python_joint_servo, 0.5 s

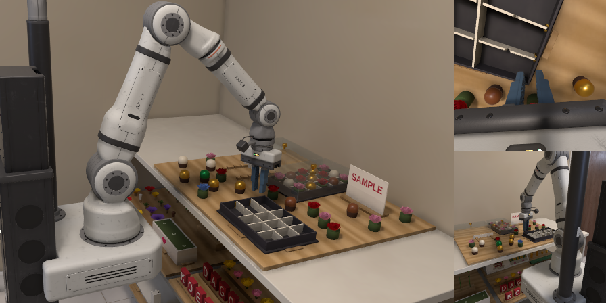R joints 5 14 121 0 45 -28, 483 -35 853, 1 -1 -100, -41 91 -1, 16. Torso joints 362. Base. Camera -265 -1177 1404, 46 83 -31, 88 -47 6
arm.servo_j([0.080, 0.247, 2.107, -0.008, 0.780, -0.495])
arm.gripper.move(0.016)
torso.move(0.362)
base.move(0.000, 0.000, 0.000)

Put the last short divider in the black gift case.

arm.servo_j([-0.094, 0.338, 1.953, 0.002, 0.847, -0.692])
